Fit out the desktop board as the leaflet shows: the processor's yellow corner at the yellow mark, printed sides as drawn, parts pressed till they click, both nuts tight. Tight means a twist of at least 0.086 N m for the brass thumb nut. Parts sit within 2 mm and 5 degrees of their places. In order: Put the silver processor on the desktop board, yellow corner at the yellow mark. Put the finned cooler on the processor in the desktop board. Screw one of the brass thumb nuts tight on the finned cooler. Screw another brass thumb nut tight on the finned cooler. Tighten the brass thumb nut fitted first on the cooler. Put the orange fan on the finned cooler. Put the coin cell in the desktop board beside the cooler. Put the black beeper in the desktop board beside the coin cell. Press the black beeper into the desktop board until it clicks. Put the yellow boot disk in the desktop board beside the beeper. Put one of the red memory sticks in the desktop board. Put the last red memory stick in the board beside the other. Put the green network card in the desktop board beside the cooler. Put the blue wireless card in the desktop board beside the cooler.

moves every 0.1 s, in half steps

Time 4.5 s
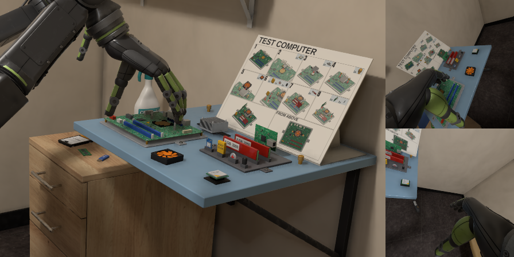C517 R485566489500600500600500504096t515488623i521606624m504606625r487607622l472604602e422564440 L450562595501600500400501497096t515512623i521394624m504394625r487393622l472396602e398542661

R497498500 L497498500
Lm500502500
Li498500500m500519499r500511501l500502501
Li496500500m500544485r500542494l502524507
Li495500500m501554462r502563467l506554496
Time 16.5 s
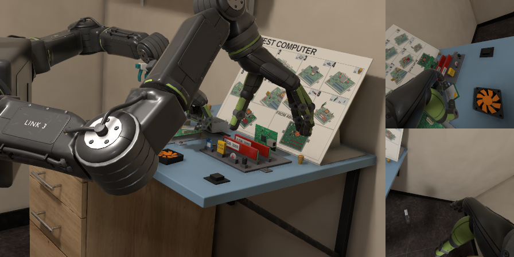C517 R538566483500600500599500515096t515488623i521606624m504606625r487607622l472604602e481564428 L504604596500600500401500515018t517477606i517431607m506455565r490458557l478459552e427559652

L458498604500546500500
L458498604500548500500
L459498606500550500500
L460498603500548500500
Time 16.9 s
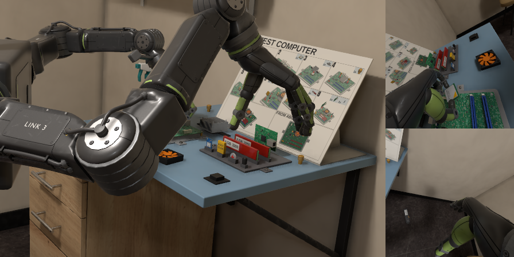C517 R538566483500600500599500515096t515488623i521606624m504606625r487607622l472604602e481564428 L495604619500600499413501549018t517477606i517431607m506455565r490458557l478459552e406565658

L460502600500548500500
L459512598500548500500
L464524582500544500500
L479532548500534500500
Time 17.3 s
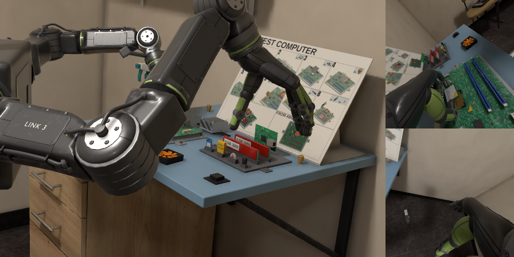C517 R538566483500600500599500515096t515488623i521606624m504606625r487607622l472604602e481564428 L487608639500600499433501574018t517477606i517431607m506455565r490458557l478459552e399567658

L490532523503522500500
L498522507503510500500
L499508498
L498502497
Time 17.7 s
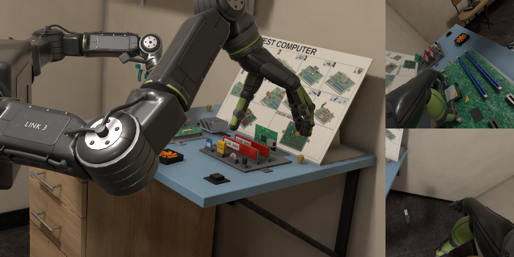C517 R538566483500600500599500515096t515488623i521606624m504606625r487607622l472604602e481564428 L487613640500600499438501579018t517477606i517431607m506455565r490458557l478459552e400567658

hold
hold
L502500499502500499500
L502502499505500496500
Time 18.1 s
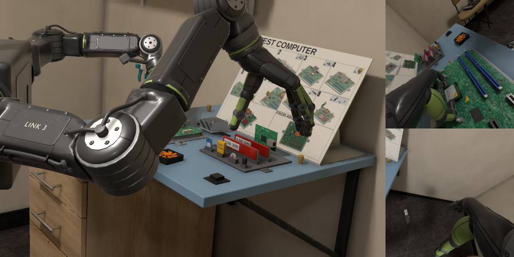C517 R538566483500600500599500515096t515488623i521606624m504606625r487607622l472604602e481564428 L487613641501600501438500579018t517477606i517431607m506455565r490458557l478459552e400568658

L503502498506500495500
L503500498505500496500
L500502497503502498500
L499504498
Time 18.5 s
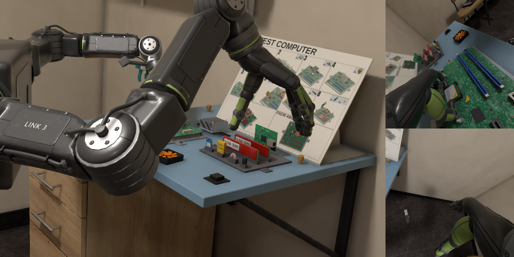C517 R538566483500600500599500515096t515488623i521606624m504606625r487607622l472604602e481564428 L488614641503600504439499579018t517477606i517431607m506455565r490458557l478459552e400568658

L499504498
L499502498
hold
L499500498
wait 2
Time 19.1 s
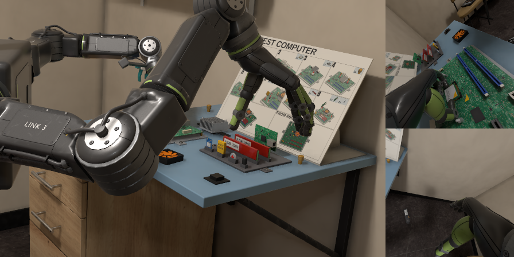C517 R538566483500600500599500515096t515488623i521606624m504606625r487607622l472604602e481564428 L488615641503600504439499579018t517476606i517431607m506455565r490458557l478459552e399568658

Li500502500
L499500498t500500501i500501500
Lt500502500i500498500
Lt500505501i500496500
hold
Lt499502500
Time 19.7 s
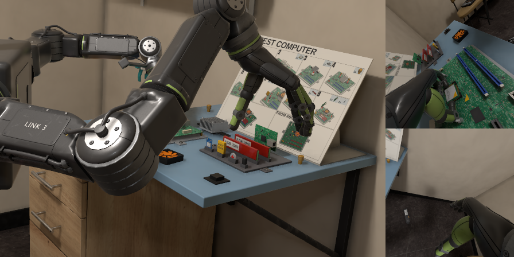C517 R538566483500600500599500515096t515488623i521606624m504606625r487607622l472604602e481564428 L488615641503600504439499579023t516480607i517428607m506455565r490458557l478459552e399568658

Li499497500
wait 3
Li499499501
hold
L499494498
L499486498t501500500
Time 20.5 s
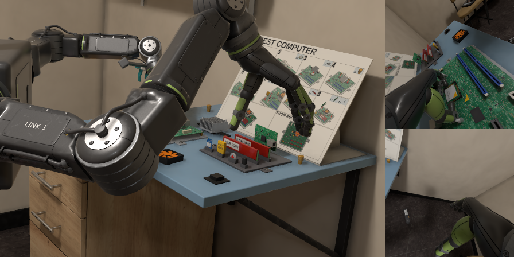C517 R538566483500600500599500515096t515488623i521606624m504606625r487607622l472604602e481564428 L488615641503600504439499579025t515480606i516425608m506455565r490458557l478459552e399568658

L499472498
L499456498i500501500
L499454498m500501503r500500502l500500502
L499466498m500501505r500502503
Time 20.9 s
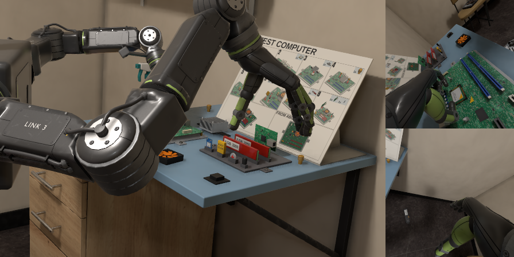C517 R538566483500600500599500515096t515488623i521606624m504606625r487607622l472604602e481564428 L488607641503600504439499579024t516480606i516426608m506456567r490458559l478459553e400567658

L499480498m500500506r500502504l501503503
Li500499500m500500506r500500502l501502503
L499496498r500500502l501501503
Lr500500502
Lm500500501r500500502l500500502
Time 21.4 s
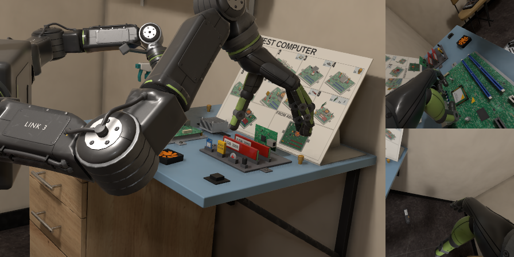C517 R538566483500600500599500515096t515488623i521606624m504606625r487607622l472604602e481564428 L488605641503600504439499579024t516480606i516425608m506456574r490459563l479461557e400567658

Lr500500502
Lr500500502
L499498496l500500501
Lr500500502
L499496496r500501501
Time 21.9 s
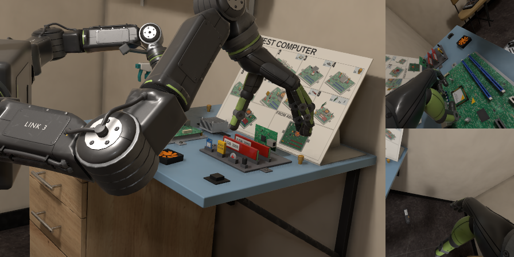C517 R538566483500600500599500515096t515488623i521606624m504606625r487607622l472604602e481564428 L488605640503600504439499579024t516480606i516425608m506456574r490459566l478461559e400567658

hold
hold
L496504498498500501500i500501500
L493514498497500502500t500498500i500503499m500500499r500500499e499496498
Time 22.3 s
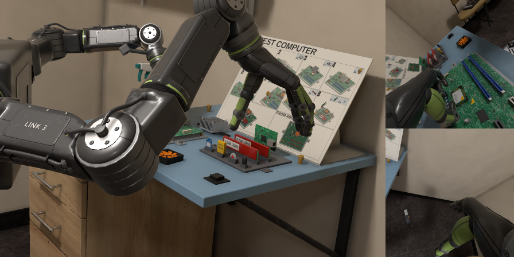C517 R538566483500600500599500515096t515488623i521606624m504606625r487607622l472604602e481564428 L487606640502600503439499579024t516480606i516426608m506456574r490460566l478461559e400567658

L493524498495500504500t500501500i500501500m500500501r500499500e498498501
L496530498495500504500t500499500m500500501e503502500
L499530498497500502500t500501500r500500501e504504499
L499522498t500499500e503502498
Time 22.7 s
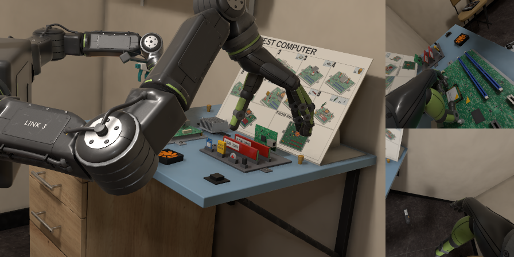C517 R538566483500600500599500515096t515488623i521606624m504606625r487607622l472604602e481564428 L487613640500600500439500579023t516480606i516427608m506456575r490460566l478461559e400567658

L499512498
L497506500
Lt500501500
hold
L498498497
hold
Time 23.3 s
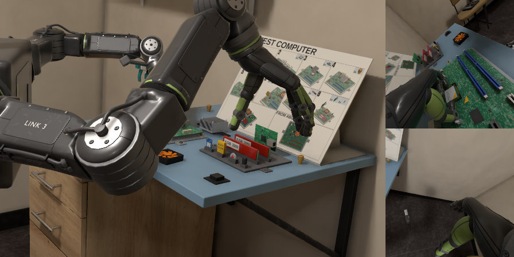C517 R538566483500600500599500515096t515488623i521606624m504606625r487607622l472604602e481564428 L487614640500600500439500579023t516479606i516427608m506456575r490460566l478461559e400567658

Lt501496500i501505500
hold
Lt501496500i501505500
Lt500497500
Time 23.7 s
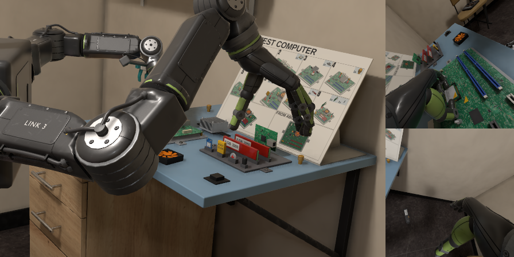C517 R538566483500600500599500515096t515488623i521606624m504606625r487607622l472604602e481564428 L487614640500600500439500579016t517475606i517432608m506456575r490460566l478461559e400567658

hold
Lt500502500
L499498498t500500499i500504498m500500498r500500498l500499499
L499500498t500498499i500505498m500500497r500500497l501500497
Lm500500497r500500497l501499497
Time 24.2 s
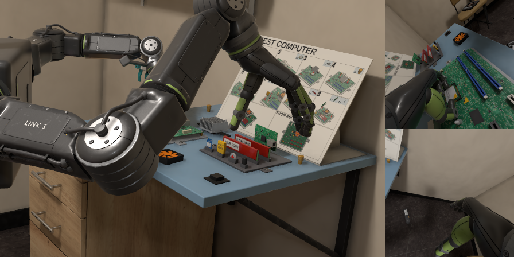C517 R538566483500600500599500515096t515488623i521606624m504606625r487607622l472604602e481564428 L487615640500600500439500579016t517475606i517433608m506456573r490460565l479461558e400567658

Lt500497499i501505499m500500497r500500497
Lm500500497r500500497l500500498
Lm500500497r500500497l500500498
Lm500500497r500500497l500500498
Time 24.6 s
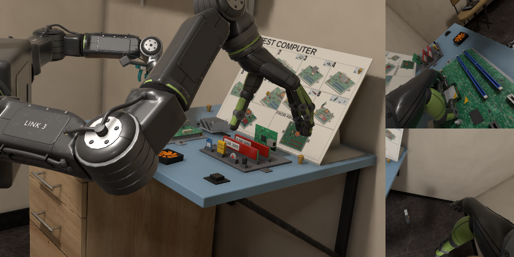C517 R538566483500600500599500515096t515488623i521606624m504606625r487607622l472604602e481564428 L487615640500600500439500579016t517475607i517433608m506456569r490460561l479461555e400567658

L499498498
L499496498m500500497r500499498l500499499
L499494498
L497492500
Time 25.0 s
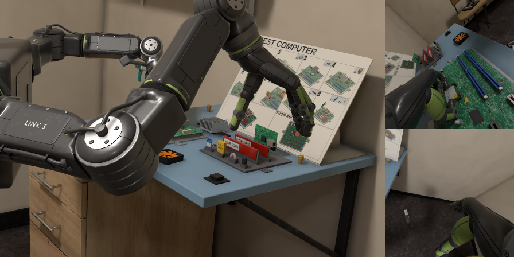C517 R538566483500600500599500515096t515488623i521606624m504606625r487607622l472604602e481564428 L487614640500600500439500579015t517475607i517433608m506456565r490459558l478460553e400567658

L497490500m500499499r499499499l500499499
hold
hold
hold
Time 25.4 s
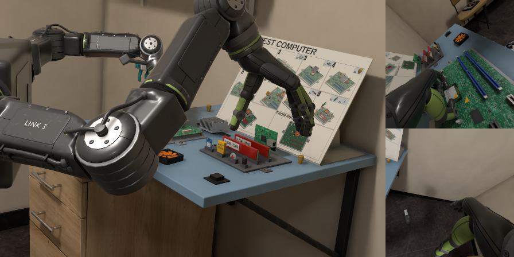C517 R538566483500600500599500515096t515488623i521606624m504606625r487607622l472604602e481564428 L487613640500600500439500579016t517475607i517432608m506455565r490458558l478459552e400567658

L500496500494502505500
L500496500488504511500
L502498499487504512500
L502498499487502512500
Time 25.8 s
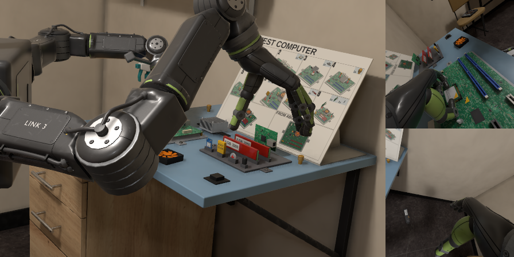C517 R538566483500600500599500515096t515488623i521606624m504606625r487607622l472604602e481564428 L487613640493599492441502580016t517475607i517432608m506455565r490458558l478459552e404567658

L500498500
L499500498
L498502497
L499502498
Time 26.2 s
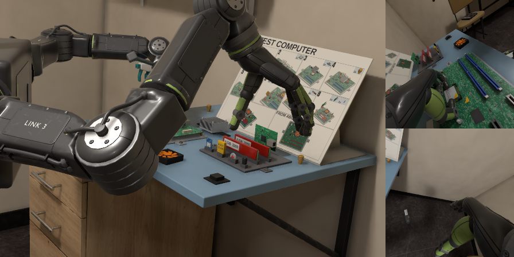C517 R538566483500600500599500515096t515488623i521606624m504606625r487607622l472604602e481564428 L487614640491599490441503580016t517475606i517432608m506455565r490458558l478459552e406567658

hold
L499500498
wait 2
Lt499499500i500503499
Lt500500501i500501500
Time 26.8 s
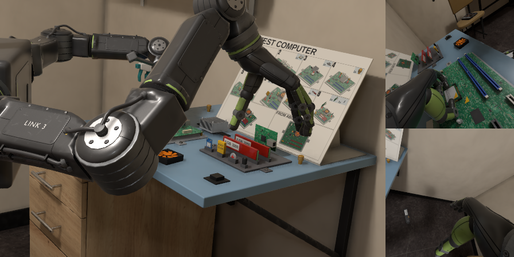C517 R538566483500600500599500515096t515488623i521606624m504606625r487607622l472604602e481564428 L487614640491599490441503580016t517475607i517432608m506455565r490458558l478459552e406567658

Lt500502500i500498500
Lt500505500i500495500
Lt499506500i499492500m500501502r500500502l500500502
Li499495499m500501505r500502503l501502503
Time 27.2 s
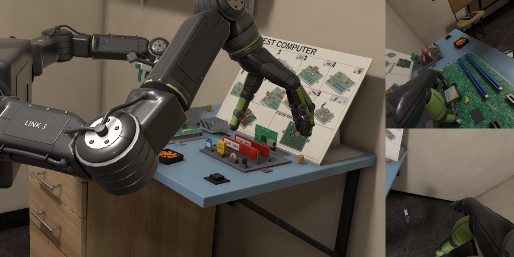C517 R538566483500600500599500515096t515488623i521606624m504606625r487607622l472604602e481564428 L487614640490599490441503580024t517480607i517426608m506456566r490459559l478459553e406567658

Lt499501499m500500506r501503504l500501502
Lm500500506r501502503l501502503
Lm500500504r500500502l501502503
Lm500500503r500500502l501501503
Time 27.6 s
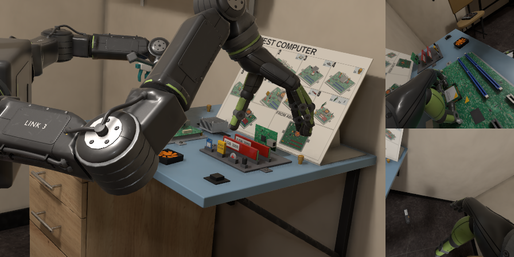C517 R538566483500600500599500515096t515488623i521606624m504606625r487607622l472604602e481564428 L487614640490599490441503580025t516480606i516425607m506456573r490461563l479462558e406567658

Lr500500502
Lr500500502
L499492498l500500501
L499484498r500499501
L499472498
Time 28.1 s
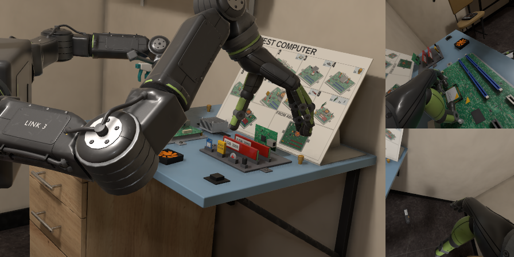C517 R538566483500600500599500515096t515488623i521606624m504606625r487607622l472604602e481564428 L487613640491599490441503580025t516480606i516425607m506456574r490461565l479462559e406567658

L497458500r500499501
L499456498500502500500
L498466497
L499478498
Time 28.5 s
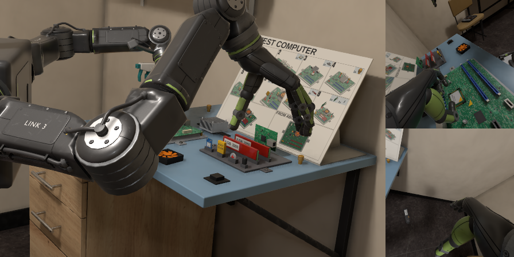C517 R538566483500600500599500515096t515488623i521606624m504606625r487607622l472604602e481564428 L487605640490599490441503581025t516480606i516425607m506456574r491460566l479462559e406566658

hold
L499496498
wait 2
Lt500501501i500499502m500500501
Lt501505509i500493511m499499512
